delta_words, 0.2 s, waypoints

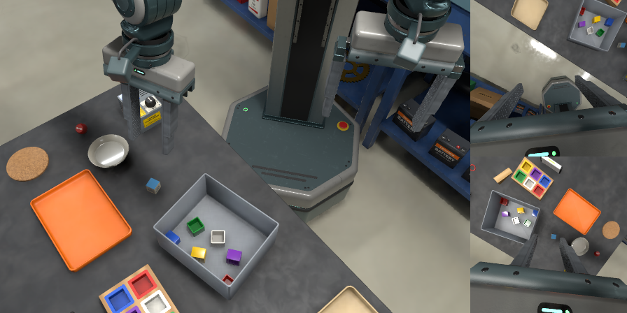R -135 583 427, -11 98 -17, -90 -3 43, 54. L 219 507 422, 0 100 0, -98 0 20, 128. Camera 799, 1 83 56, 100 -1 0

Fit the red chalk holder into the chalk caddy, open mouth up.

R right 39 down 26 near 44 tipnear 3 cw 4 tipleft 1 close 12 L right 0 tipaway 0
